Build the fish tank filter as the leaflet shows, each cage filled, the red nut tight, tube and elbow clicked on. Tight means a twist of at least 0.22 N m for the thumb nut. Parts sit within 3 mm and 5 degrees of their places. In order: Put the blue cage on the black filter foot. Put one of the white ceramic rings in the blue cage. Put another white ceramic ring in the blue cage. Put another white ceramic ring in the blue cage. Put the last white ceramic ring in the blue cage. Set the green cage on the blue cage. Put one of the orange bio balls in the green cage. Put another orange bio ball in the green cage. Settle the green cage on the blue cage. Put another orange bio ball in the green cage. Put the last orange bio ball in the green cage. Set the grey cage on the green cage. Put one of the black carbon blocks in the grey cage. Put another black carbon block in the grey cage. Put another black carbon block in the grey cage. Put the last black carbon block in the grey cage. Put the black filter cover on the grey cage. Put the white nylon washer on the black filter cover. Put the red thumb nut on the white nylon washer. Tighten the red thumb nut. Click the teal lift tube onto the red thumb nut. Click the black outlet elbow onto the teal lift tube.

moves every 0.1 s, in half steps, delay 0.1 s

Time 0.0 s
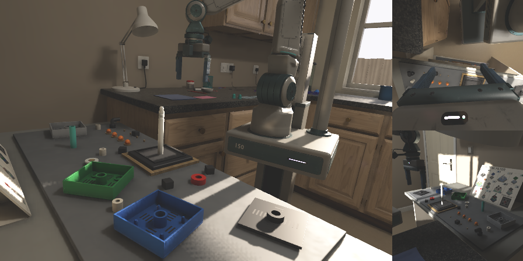C516 R497517485500600500583500444110e579425487

hold
R500494496
R499484486
R498484456502504498500
R495496417504510496492
R493510387506518495500
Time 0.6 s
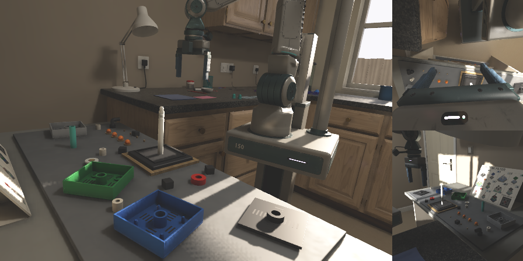C516 R497515479500600501581500442110e579425487

R494516375509524493491
R495518371509528491500
R493520369509532491491
R493520369509532489500
R493520369509532489492
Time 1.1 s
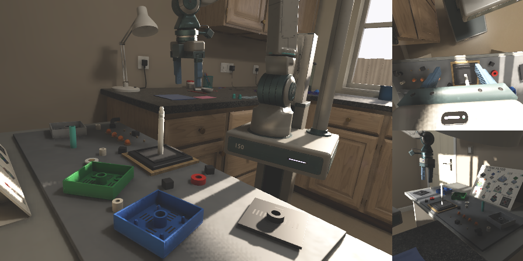C516 R494519446509599508565501424084e566424471

R493520369507530487500
R493520369507530487491
R493520369505532486500
R493520367505532486491
R493520369505532486500
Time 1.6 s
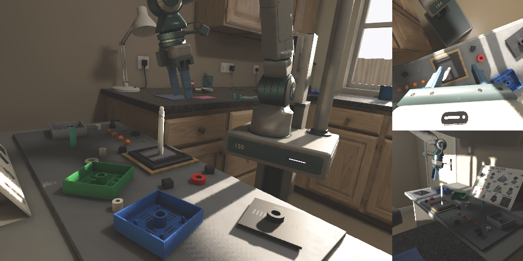C516 R492524412523597511541500409058e551430445

R493520369503532486491
R493520369503532486500
R491520369501532486492
R491522367501532484500
R491520369499532484497
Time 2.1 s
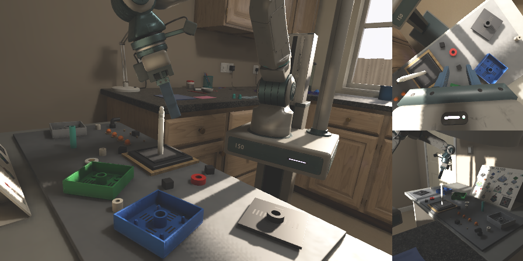C516 R490529377538592506514501401041e538445423

R491524371499532486500
R491530371497532486500
R491548393497526488500
R492570425497518492500
R495570459498512496500
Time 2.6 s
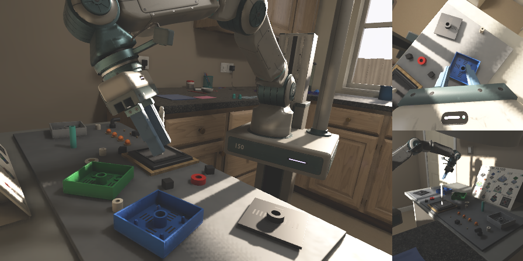C516 R488539346549587495489501401038e525469407

R497552486e495530484
R496528498
R498510502
hold
hold
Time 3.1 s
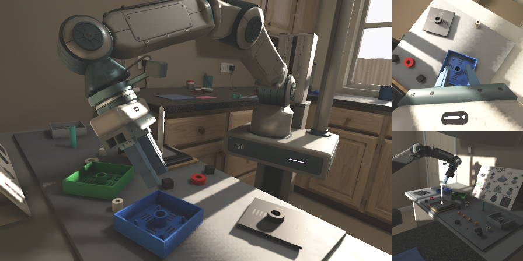C516 R487548342550586493485500401038e523478403

hold
R500502500
R500508500
R502518500
R502536502
R504550502500500502500
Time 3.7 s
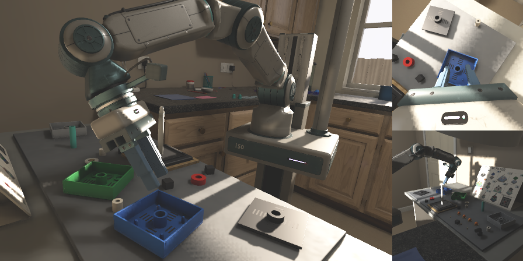C516 R487550343550587493485500401038e523478403

R504556502
R504556502500500502500
R500550504
R500542502
R500530500
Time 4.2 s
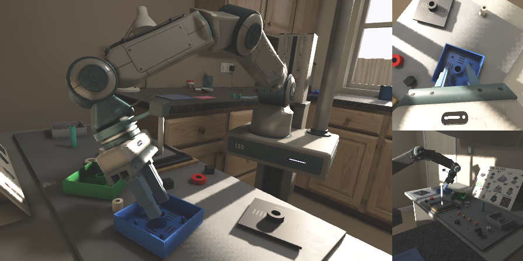C516 R488564343549587493485500401038e523482401

R500522500
hold
hold
R500498500500500500479
R500500500
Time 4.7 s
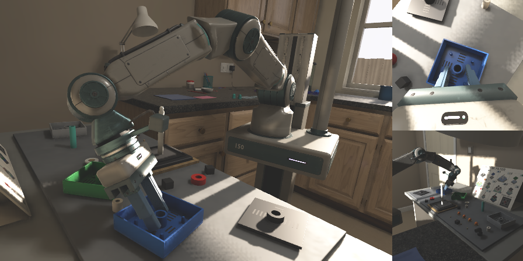C516 R488568343549587493485500401038e522484400

hold
hold
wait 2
R500488500500500500490
R499472506
R499452532500502500500
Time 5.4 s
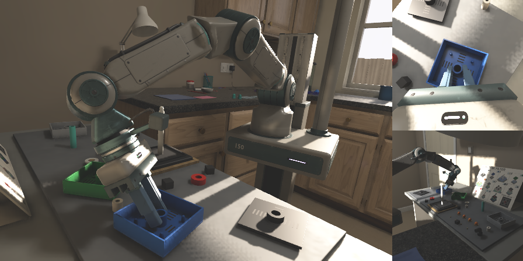C516 R488567343549587493485500401023e522484400

R497438562500504500500
R494430590500508500500
R495430606500510500500
R496430614500512500500e527408560
R494430618502512500500
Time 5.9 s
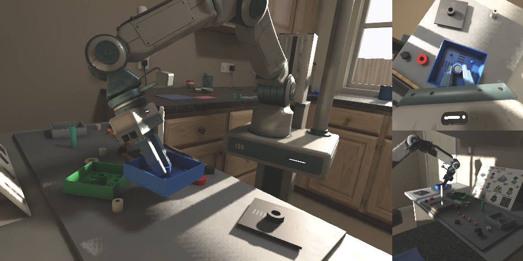C516 R488551363548587489478499402023e526464410

R494432616502512498500
R492432616502512498500
R492430616500510498500
R494430616500510500500
R492434616500512500500
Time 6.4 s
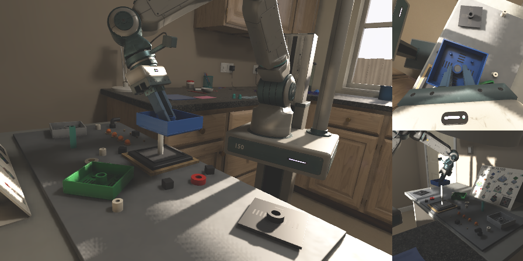C516 R486533393547587484468499405023e533445428

R486440615502512498500
R467466606502510498500
R452494588
R459512559500504500500
R473514532500502500500
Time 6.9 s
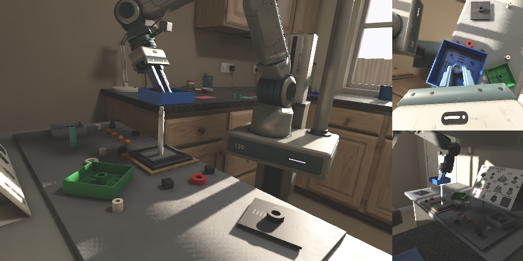C516 R480525420546587480460500408023e534438441

R489508513
hold
hold
hold
hold
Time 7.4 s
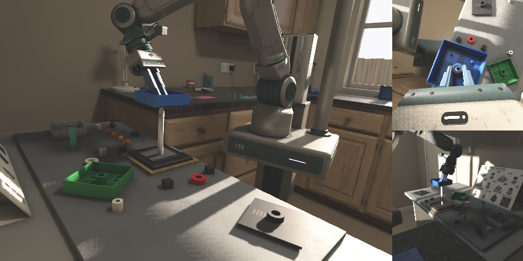C516 R478526422545587480460500409023e531439442

R500500500
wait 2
R500502500
R500508500502500498500
R500516500
R500524500
R500534500
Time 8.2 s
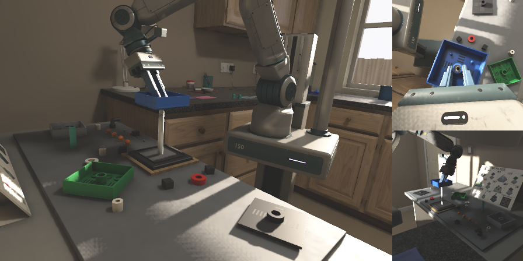C516 R478528422546587481460501409023e530440441

R500548500
R500564500
R500576500
R500586500e468532473
R500590500e466536471
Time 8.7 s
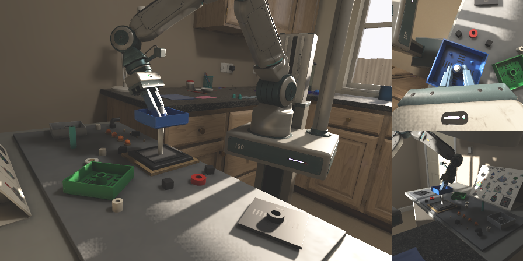C516 R478542422546587481460501408023e525445438

R500580500e470536477
R502568502
R500548502
R500530500
R500514500
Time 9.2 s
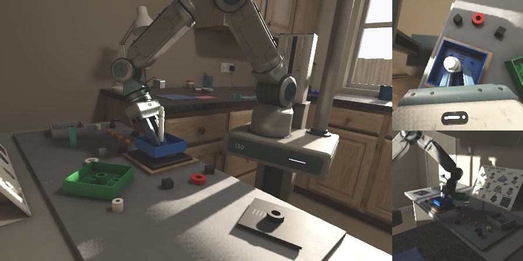C516 R478561422546587481460501408023e517453432

R500508500
hold
hold
hold
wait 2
R500500500500500500510
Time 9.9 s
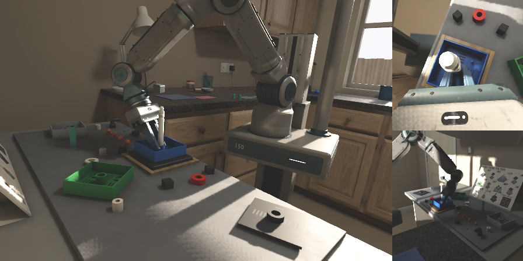C516 R478564422546587481460501408023e516454432

R500500500500500500507
hold
R502500500
hold
R500500500
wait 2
R500490500
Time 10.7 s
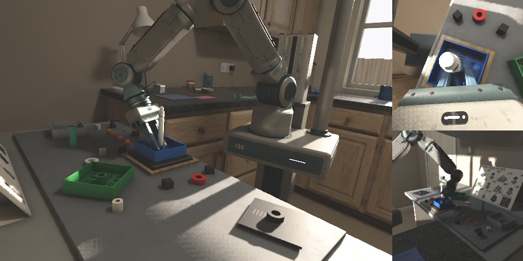C516 R478564422546587481460501408030e516454432

R498478500
R482462500502502502500
R458454502502504504500
R421464503505512512500
R389482507510520521503
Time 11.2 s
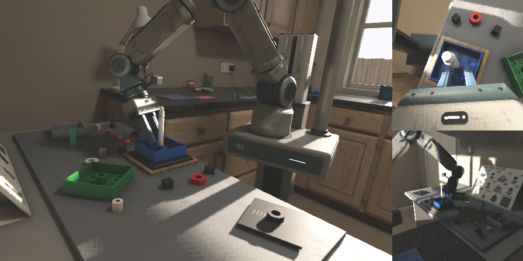C516 R474557422544588481459501409030e518452433

R371502505512524525500
R369514505514524525500
R377524506514522523500
R393530503512518519500
R434534502507512513500
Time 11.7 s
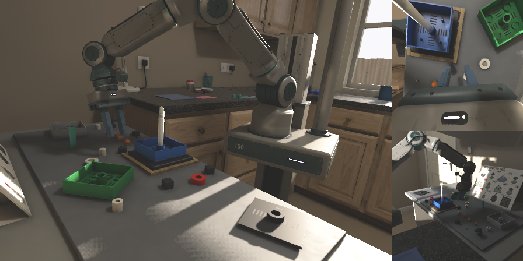C516 R443557424523596485442501419033e509462432

R474532502
R498520500
hold
hold
R500500500
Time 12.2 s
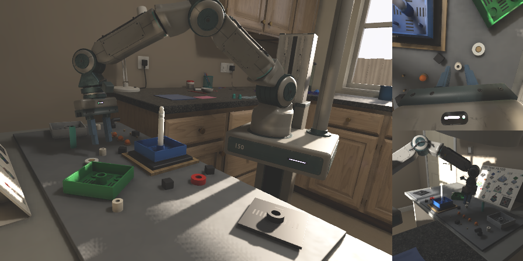C516 R434563425517598487438500422033e504468431

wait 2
R500508500
R500516498
R500524498
R500526500
R500524500
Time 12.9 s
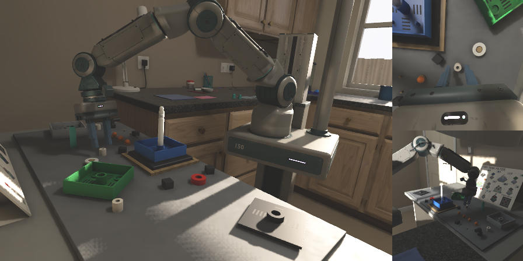C516 R434566424517598487438500422033e503470431

R500518500e499510490
hold
hold
hold
R500500500500500500482
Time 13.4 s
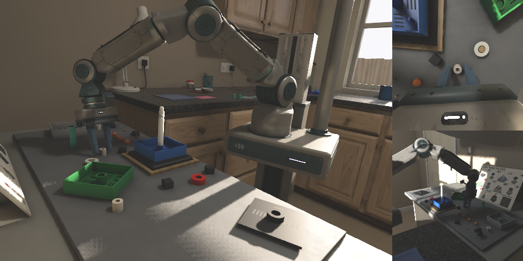C516 R434569425517598487438500422033e503472429

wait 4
R500498500500500500497
hold
hold
hold
R500490500
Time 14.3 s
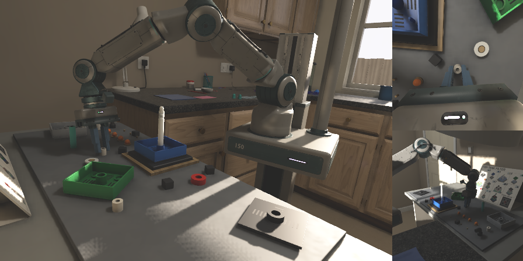C516 R434569425517598487438500422018e503472429

R502478500
R516460499500502500500
R538450499502506500500
R572444498502510500500
R603444497500514500500
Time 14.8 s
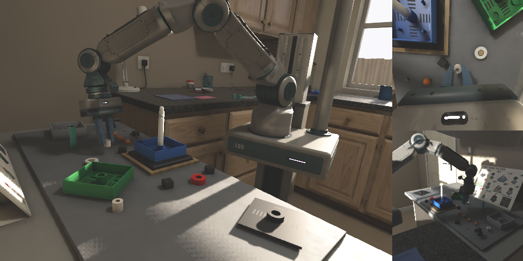C516 R439561424516598487435500424018e507466429

R619448496500516500500
R617456496500516498500
R589490497500514498500
R554526499500510498500
R524538500
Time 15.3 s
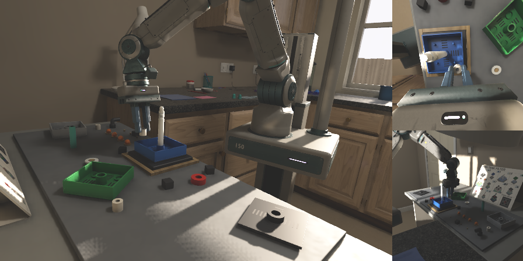C516 R466553423514598484426499433018e529445431

R508528499
R500514500
hold
hold
hold
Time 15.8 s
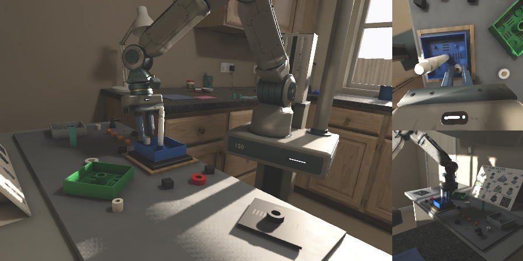C516 R467558423514598484425500434018e528446430

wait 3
R500502500
R500508500
R500514500
R500518500
R500520500
R500520500
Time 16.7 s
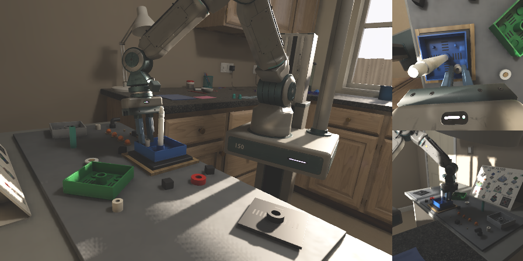C516 R467560423514598484425500433018e527447429

R500514500
R500506500
hold
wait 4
R500500500500500500510
R500500500500500500504
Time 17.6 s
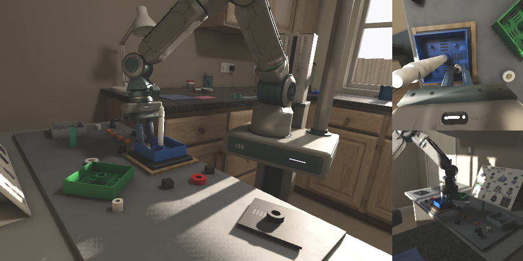C516 R467563423514598484425500433018e526449429

hold
hold
hold
hold
R500492500
R500480500
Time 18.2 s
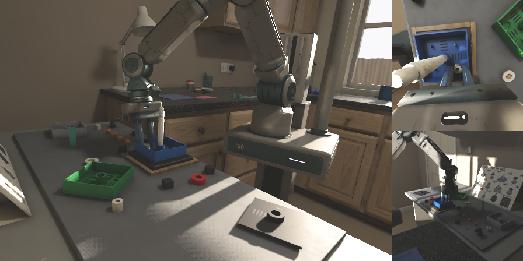C516 R467563423514598484425500433022e526449429

R500458500
R500438496
R501426470e538478501
R499430438500500500504
R500464402
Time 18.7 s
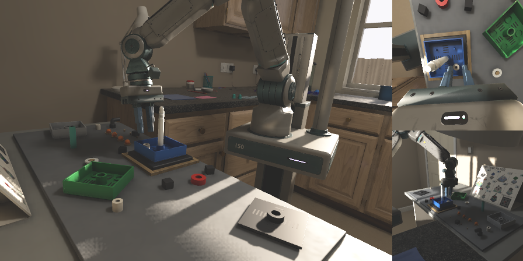C516 R467549419514598484425500434022e531444431

R498498379500500500505
R499518367
R501520366
R501520368
R499520367500502500505
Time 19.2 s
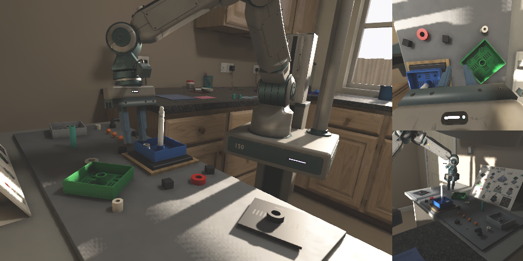C516 R467549387514598484425500433029e534450419

R499520369
R501524374
R500538404
R499552440
R498548474
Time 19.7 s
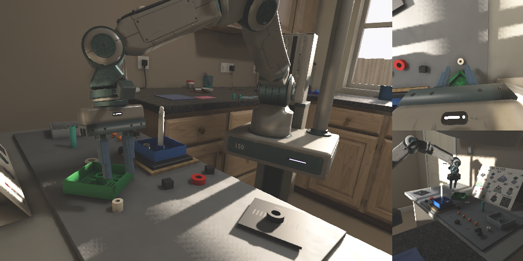C516 R466557357514598485425501434034e531466405

R499532492
R500514500
R500506502
hold
hold
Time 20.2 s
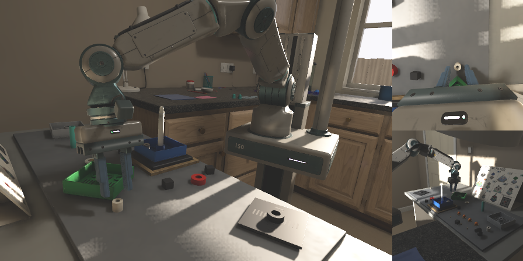C516 R466563355514598484425500434034e529471403

hold
R500506500e504504494
R500514502e503508492
R500524502
R500528502
R500524500
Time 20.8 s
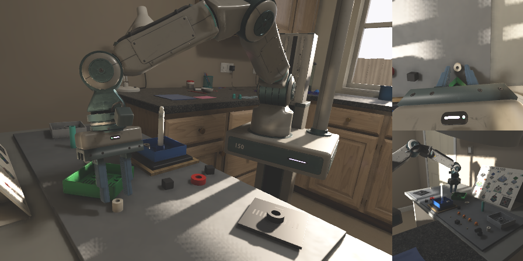C516 R466566355514598484425500434034e529472402

R500518500
hold
hold
hold
R500500500500500500482
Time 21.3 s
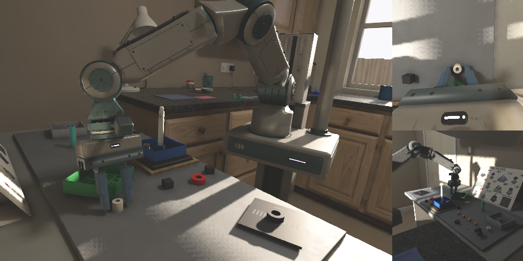C516 R466569355514598484425500434034e528474401

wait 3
R500498500500500500495
hold
hold
R500500500
hold
R500494500
R500480500
R499458510
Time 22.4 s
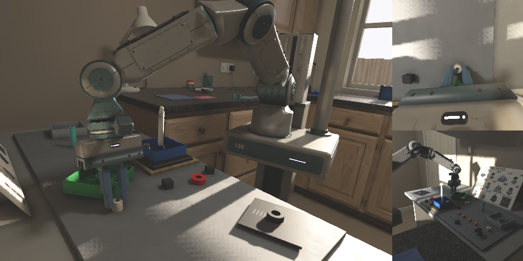C516 R466569355514598484425500434019e528474401

R499432530
R499426562
R498438598
R498462622
R497476632
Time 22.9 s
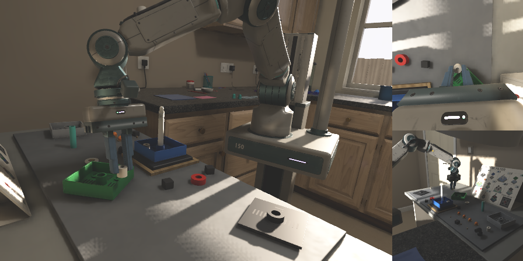C516 R466555367514598484425499434019e532461409

R499486634
R497490634502498500500e502460550
R499492634e500464548
R499492634e496468550
R503494633
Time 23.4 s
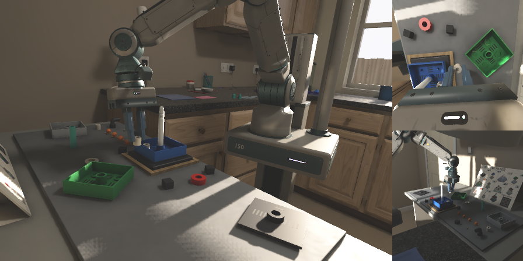C516 R466550402514598484425500434019e533448423

R511500633
R531512611
R558530571
R561538533
R541534509
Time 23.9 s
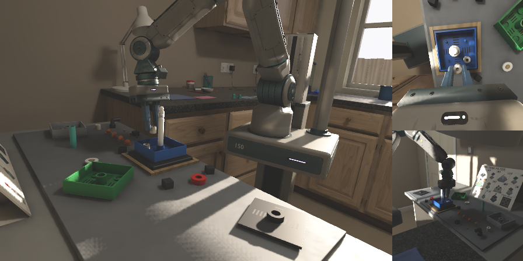C516 R473553431514598484425500434019e533441435

R516522501
R504510500
R502502500
hold
hold
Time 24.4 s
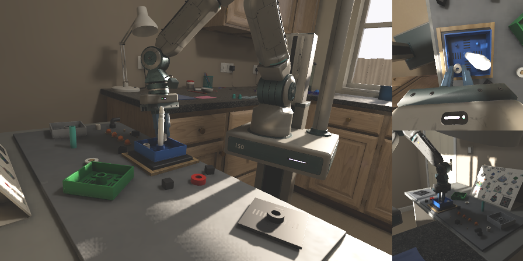C516 R478558433514598484425500434019e534440435

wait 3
R498504500
R498508500
R498514500
R500518500
R500520500
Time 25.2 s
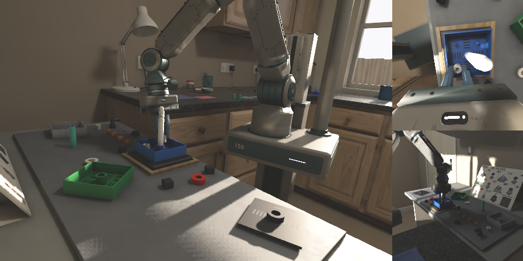C516 R478559433514598485425500434019e533441435

R500520500
R500514500
R500506500
hold
hold
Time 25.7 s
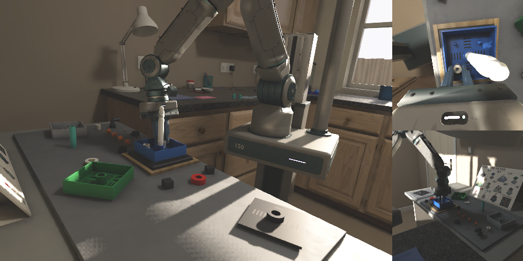C516 R478563433514598484425500434019e531443434

hold
hold
hold
R500502500500500500510
R500502500500500500503
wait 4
R500486500
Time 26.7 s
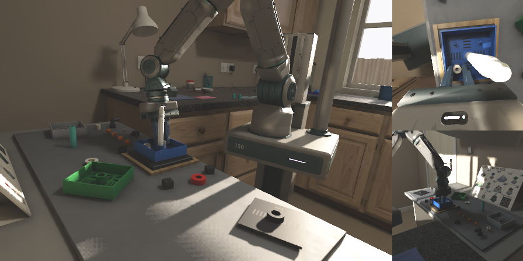C516 R478564433514598484425500434022e530443434

R504470498
R516444497
R532422497
R555406485500498500500
R569408466500496500500
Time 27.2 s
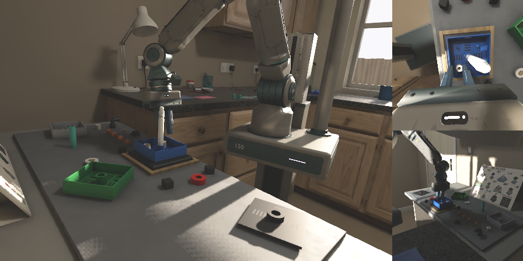C516 R481553432514598484425500434022e539437438

R568442429500494500500
R559478399500494498503
R548506380
R545514373500496498500e516516447
R543516373498494500500e515520439
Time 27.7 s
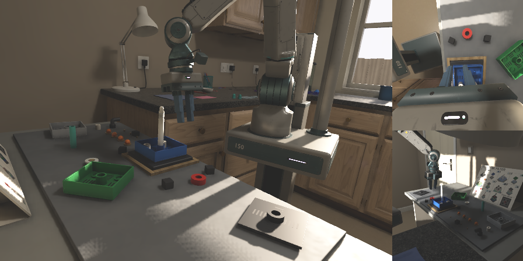C516 R496541412515598485428500431025e555430443

R543516373498494500503
R543516375498494500500
R543518373
R543518373500496500500
R543518373500494500503
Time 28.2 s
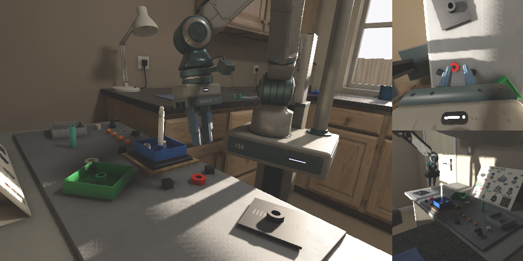C516 R507545379516598485431500427028e558437427

R543516375498494500500
R543516375498496500500
R541516375498496502500
R541518373498494500503
R541518373498494500500
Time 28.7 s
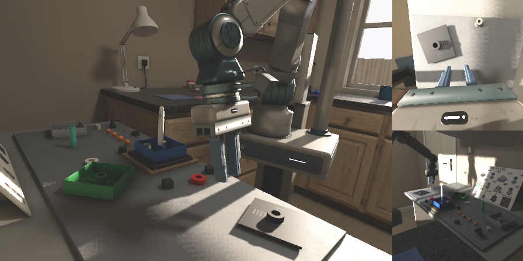C516 R519550342516598486435500424034e562452406

R540520377498496500500
R537532389
R530546408498498500500
R517550445
R504542480
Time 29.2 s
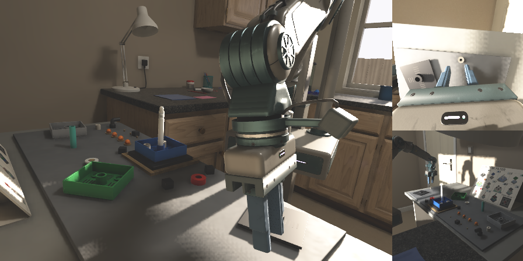C516 R528557316516598487437500422034e562467393

R496522500
hold
R498502502
hold
hold
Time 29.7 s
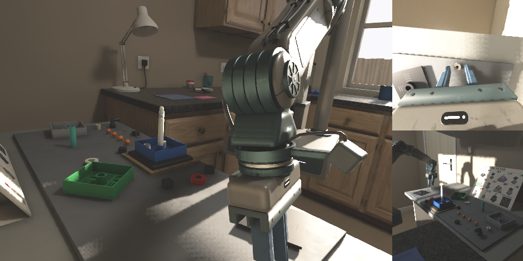C516 R528563313516598486438499422034e561471390

hold
R500506500
R500514502
R500524502e505512492
R500528502
R500524500
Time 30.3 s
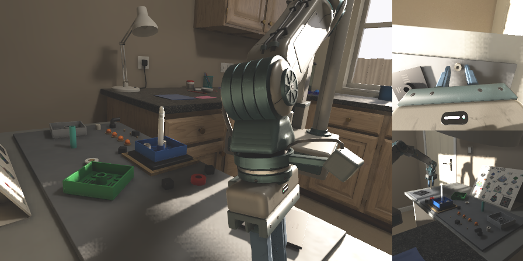C516 R528566313516598486437499422034e561473390

R500516500
R500508500
hold
hold
R500500500500500500482
